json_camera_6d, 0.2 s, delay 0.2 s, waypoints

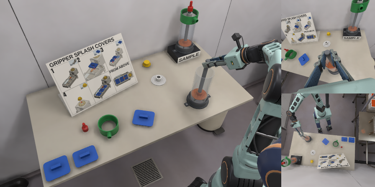R 311 -140 1070, -54 5 84, 68 -56 47, 19. Camera 999, -1 -65 -76
{"arm": {"position": [0.311, -0.140, 1.070], "rotation": [-0.496, -0.826, -0.269, 0.681, -0.562, 0.469], "gripper": 0.019}}

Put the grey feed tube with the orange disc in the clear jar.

{"arm": {"position": [0.312, -0.131, 1.080], "rotation": [-0.502, -0.821, -0.272, 0.674, -0.569, 0.472], "gripper": 0.007}}
